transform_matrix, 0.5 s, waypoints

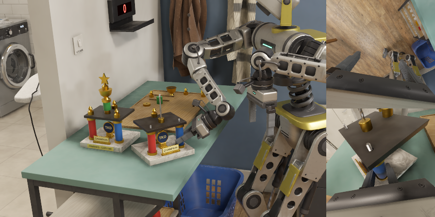R 464 -22 56, 80 -29 -53, -34 -94 0, 29. L 308 351 229, 0 0 -100, 0 -100 0, 110. Base. Camera 937 1615 793, -23 -91 -34, -96 26 -5
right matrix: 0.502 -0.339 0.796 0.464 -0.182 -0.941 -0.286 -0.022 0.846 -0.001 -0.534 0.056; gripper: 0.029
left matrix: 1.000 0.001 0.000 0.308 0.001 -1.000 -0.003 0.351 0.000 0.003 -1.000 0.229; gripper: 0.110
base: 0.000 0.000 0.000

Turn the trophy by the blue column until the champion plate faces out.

right matrix: 0.491 -0.370 0.789 0.430 -0.198 -0.929 -0.313 -0.041 0.849 -0.002 -0.529 0.056; gripper: 0.000
left matrix: 1.000 0.000 0.000 0.307 0.000 -1.000 -0.002 0.351 0.000 0.002 -1.000 0.229
